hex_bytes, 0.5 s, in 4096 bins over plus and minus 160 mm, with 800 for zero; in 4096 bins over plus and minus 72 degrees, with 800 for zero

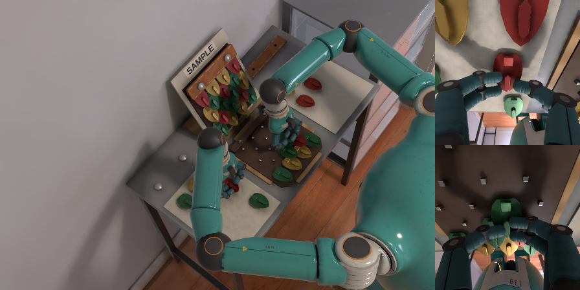R 79 1521 795, 19 97 -16, 63 0 78, 4, tips 0 -12 129, 12 10 130, -12 10 130. L -90 1523 653, 18 97 -16, 66 0 75, 15, tips 0 17 129, 12 -15 131, -12 -16 130. Base. Camera 1546, -8 88 46, 100 9 0

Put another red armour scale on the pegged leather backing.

801803813800800800FFF80078C86180085C8408008688428057F881B800800800F5F8007B48088008437FE800839805800800800
